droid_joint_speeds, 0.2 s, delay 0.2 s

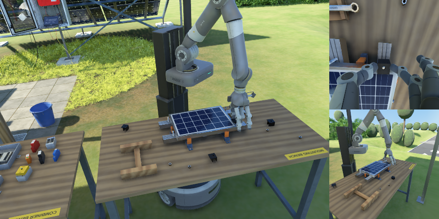R joints -10 31 -15 131 7 23 12, 455 -43 94, 0 -6 -100, 84 -54 3, 31, tips 0 -29 175, 30 95 176, 0 26 178, -30 95 177. Torso joints 866. Base. Camera 1006 -1094 869, -64 58 -51, 71 70 -9

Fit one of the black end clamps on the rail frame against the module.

[-0.05, 0.05, -0.03, 0.00, 0.02, -0.08, 0.06, 0.79, 0.000, -0.026, 0.003, 0.000, 0.000, 0.000, 0.000, 0.036, 0.006, 0.000, 0.000, 0.000, 0.000, 0.000, 0.000, 0.00]
